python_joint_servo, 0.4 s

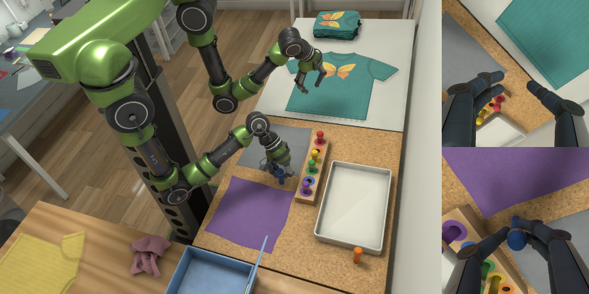R joints -47 -5 117 -36 -93 -122, 379 1 56, 0 0 -100, -94 34 0, 11, tips 0 -15 146, 12 12 147, -12 14 147. L joints 15 -2 139 -17 -99 -161, 411 341 182, 0 0 -100, 74 67 0, 34, tips 0 26 145, 12 -25 147, -12 -25 147. Torso joints 579. Camera 664 -714 1096, -39 56 -73, 91 37 -20
right.servo_j([-0.814, -0.084, 2.046, -0.631, -1.626, -2.128])
right.gripper.move(0.011)
right.move_thumb(0.000, -0.015, 0.146)
right.move_index(0.012, 0.012, 0.147)
right.move_middle(-0.012, 0.014, 0.147)
left.servo_j([0.255, -0.040, 2.419, -0.305, -1.730, -2.817])
left.gripper.move(0.034)
left.move_thumb(0.000, 0.026, 0.145)
left.move_index(0.012, -0.025, 0.147)
left.move_middle(-0.012, -0.025, 0.147)
torso.move(0.579)

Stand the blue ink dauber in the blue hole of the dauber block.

right.servo_j([-0.814, -0.080, 2.062, -0.632, -1.641, -2.140])
right.gripper.move(0.000)
right.move_thumb(0.000, -0.004, 0.141)
right.move_index(0.012, 0.005, 0.143)
right.move_middle(-0.012, 0.004, 0.144)
left.gripper.move(0.035)
left.move_thumb(0.000, 0.027, 0.145)
left.move_index(0.012, -0.026, 0.147)
